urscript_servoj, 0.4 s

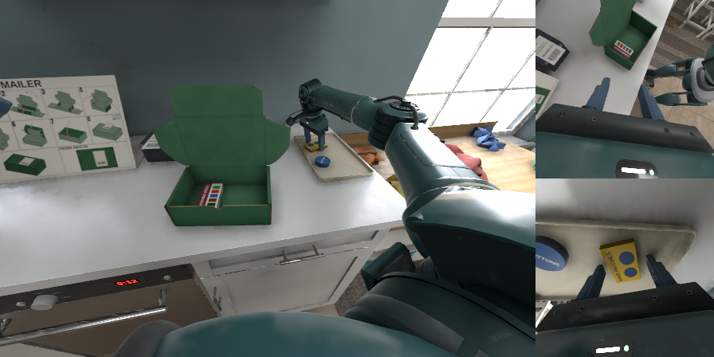R joints 92 48 -93 45 -103 90 -90, 565 -536 938, -3 -27 -96, 100 -5 -1, 72. L joints 119 39 -95 65 -37 94 -62, 511 165 1210, -8 -64 -76, -99 13 -1, 50. Torso joints 357. Base. Head -31 40. Camera 103 -43 1295, 66 -39 -64, -51 -86 0
servoj([1.6063, 0.8380, -1.6289, 0.7912, -1.8035, 1.5788, -1.5662]) # right
rq_move(88) # right
servoj([2.0778, 0.6841, -1.6617, 1.1286, -0.6511, 1.6387, -1.0758]) # left
rq_move(139) # left
set_torso([0.357])
set_base([0.000, 0.000, 0.0000])
set_head([-0.5326, 0.6956])

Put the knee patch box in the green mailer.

servoj([1.6053, 0.8395, -1.6288, 0.7920, -1.8034, 1.5766, -1.5663]) # right
rq_move(162) # right
set_base([0.000, 0.000, -0.0001])
